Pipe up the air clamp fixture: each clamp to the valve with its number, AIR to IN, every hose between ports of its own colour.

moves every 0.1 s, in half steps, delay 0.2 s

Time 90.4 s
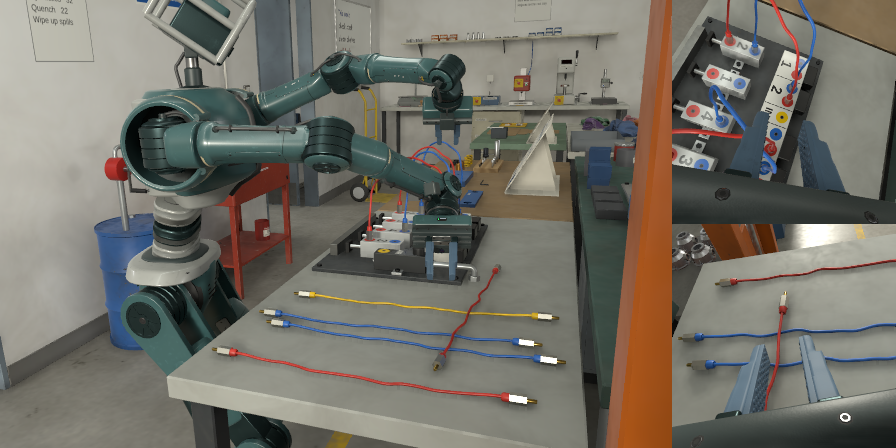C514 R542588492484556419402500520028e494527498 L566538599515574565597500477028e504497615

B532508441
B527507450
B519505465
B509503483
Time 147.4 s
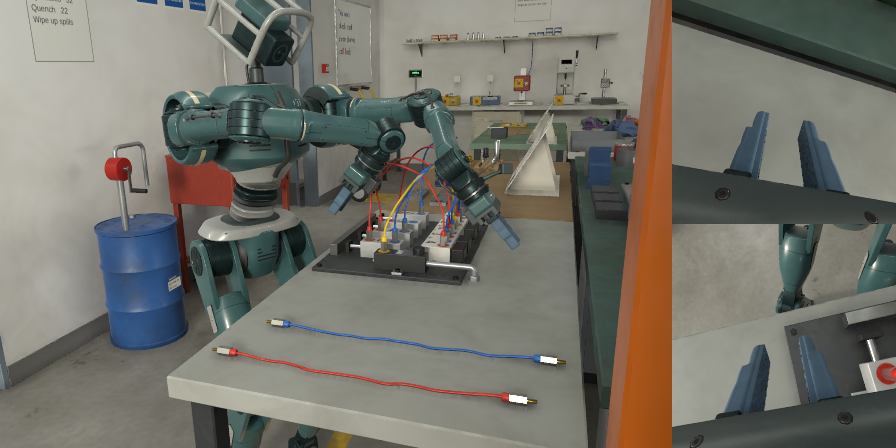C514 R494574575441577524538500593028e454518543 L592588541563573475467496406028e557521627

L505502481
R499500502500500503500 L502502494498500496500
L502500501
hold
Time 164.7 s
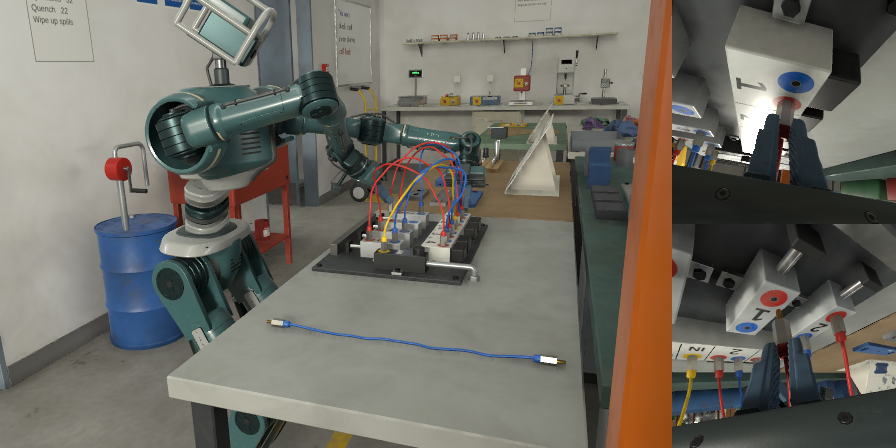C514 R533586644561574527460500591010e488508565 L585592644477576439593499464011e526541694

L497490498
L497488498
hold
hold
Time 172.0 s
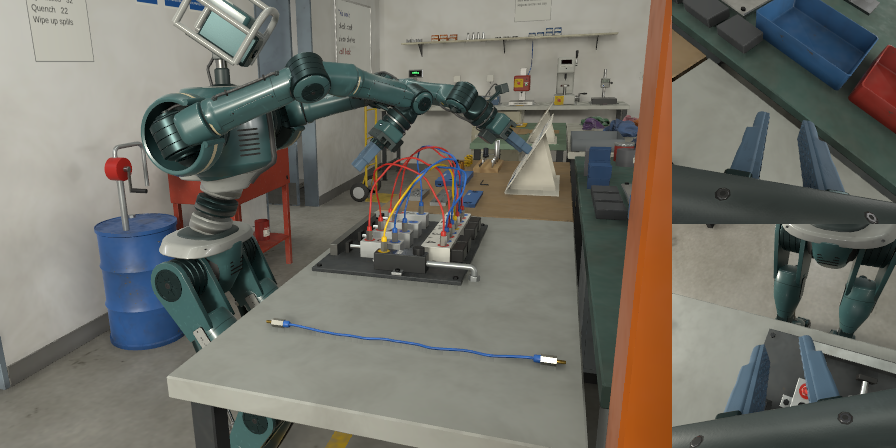C514 R508553593431572492488500599028e482498559 L616546606578562510513500401028e530510662

B514465452
B515464449
B515463447
B515462447
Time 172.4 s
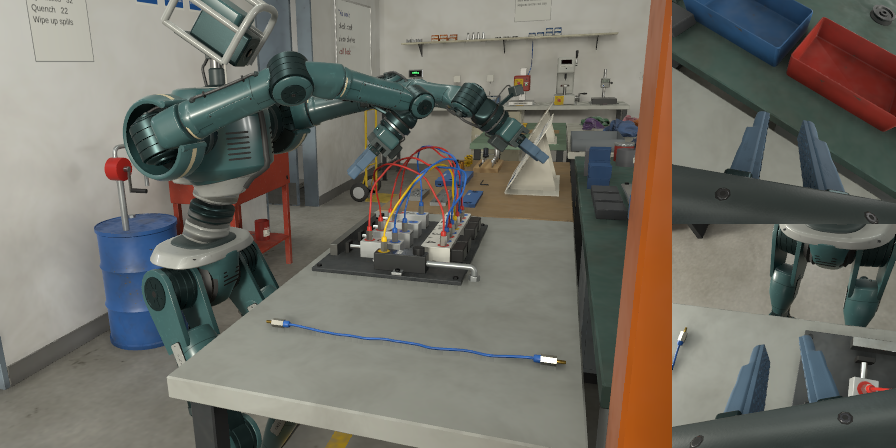C514 R503553567430572501501500600028e474498537 L612546566579562500500500400028e535510633

B515462447
B515464449
B514466451
B513469456
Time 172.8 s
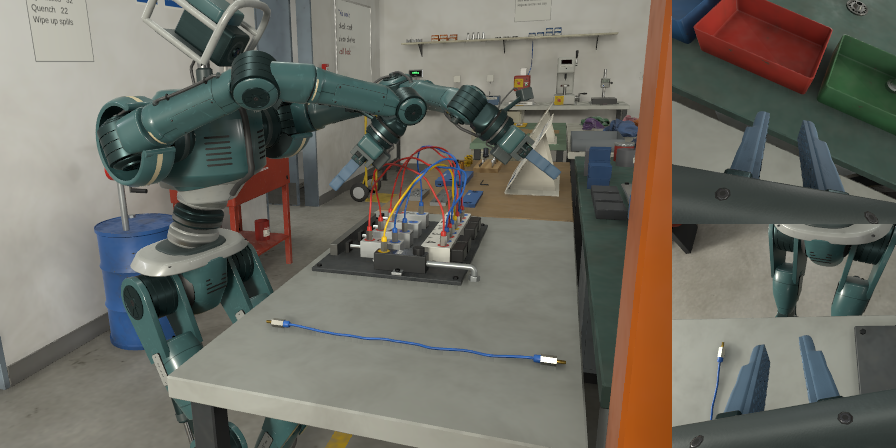C514 R493553538432572512517500599028e459498513 L601546519578562488484500401028e535510597

B511472461
B510476466
B508481472
B506486480
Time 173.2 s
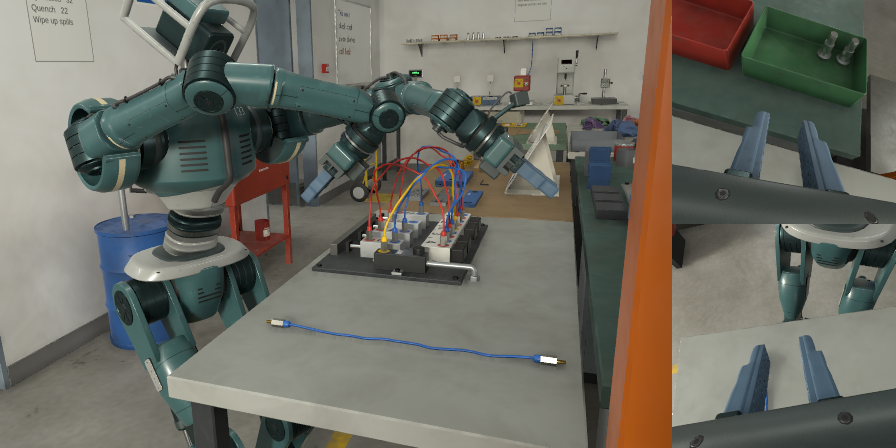C514 R481554514434572521530500595028e444498494 L585546481575562477471500404028e530510567

B504491488
hold
hold
hold
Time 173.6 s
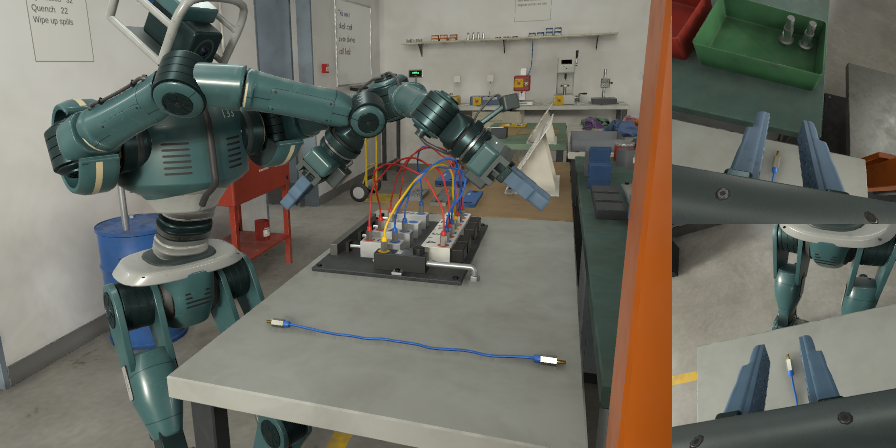C514 R474554503435572525536500593028e436498485 L576546464574562473465500406028e526510553

hold
hold
R498516499 L498518499
R500538497e501528483 L498542496
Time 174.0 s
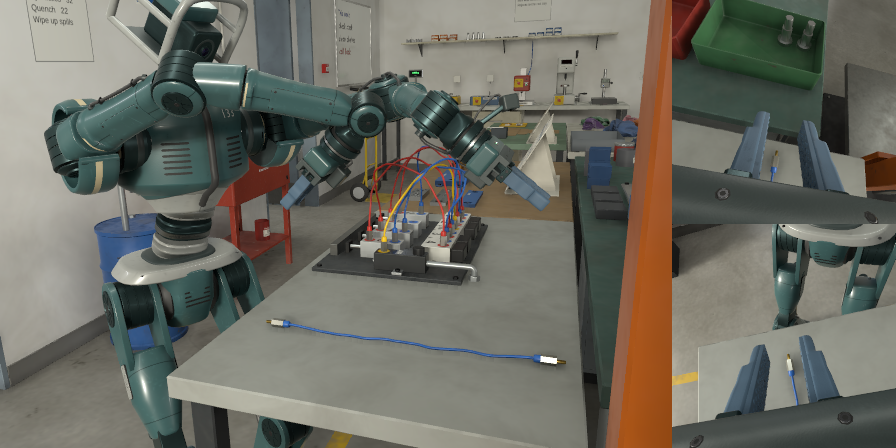C514 R474553503435572525536500593028e436498485 L576546464574562472465500406028e527510553

R498570493e503554470 L498582493
R496598489e503566470 L494612488
R494618488e507570480 L493632487
R493626490e507578485 L491636488500502500500
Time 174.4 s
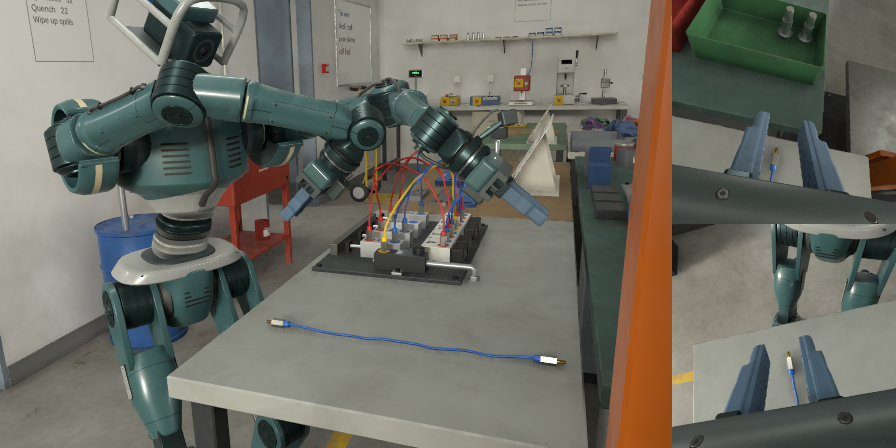C514 R474561503435572525536500593028e436504482 L576555463574562472465500406028e527514552

R494622491e509584492 L492634491
R496612492e508580499 L493624492
R498582496 L495594496
R498550499e502544501 L498558499
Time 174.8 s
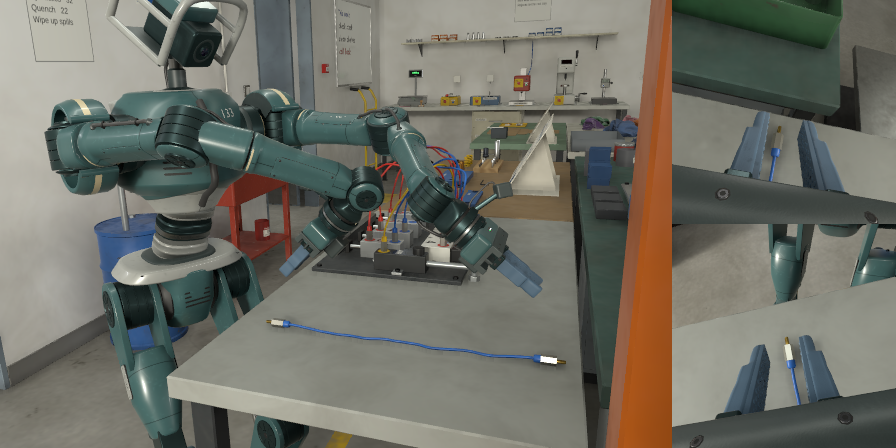C514 R472587500435571525536500593028e438521479 L574583460573562472464500407028e524528547

R500522500e497524498 L500524500
R500508500 L499508502
hold
hold
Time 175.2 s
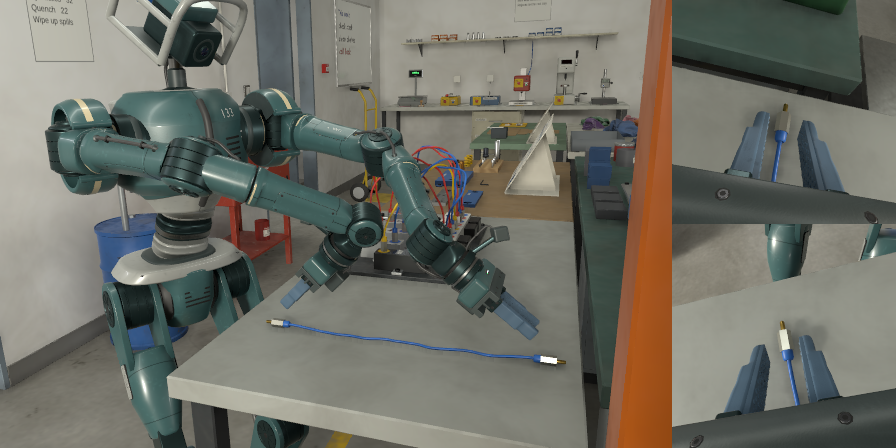C514 R472599500435572525536500593028e438531479 L574598460573562472464500407028e521537544

hold
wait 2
R502500501
hold
hold
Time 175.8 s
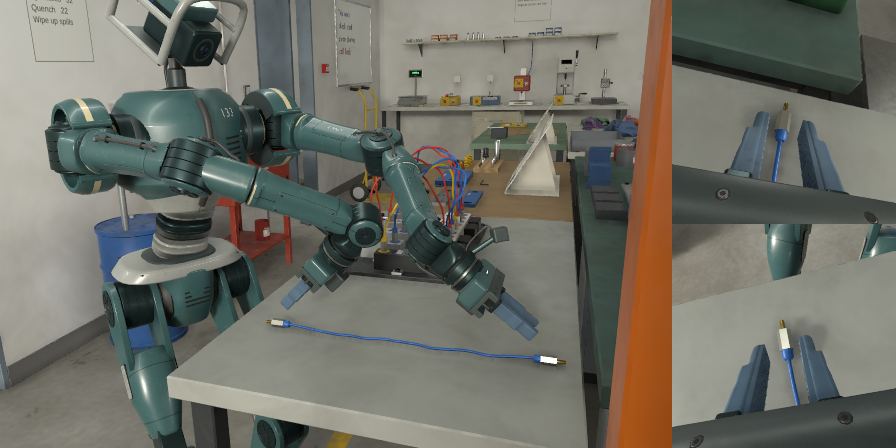C514 R472600500435572525536500593028e438531479 L573598460573562472464500407028e521537544

hold
R497508500 L502510497
R493520500 L505520494
R490538500 L506538492501502498500
R490548500 L509548494
